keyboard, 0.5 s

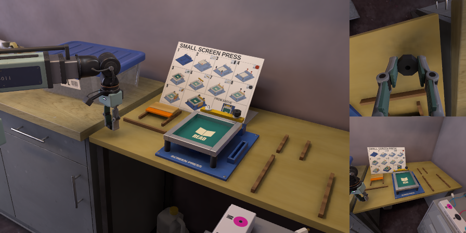R -207 598 1105, 0 100 0, -74 0 67, 31. Base. Camera 644, 2 45 89, 100 -4 0

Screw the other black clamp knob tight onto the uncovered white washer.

> x31 B 1 -56 0.0
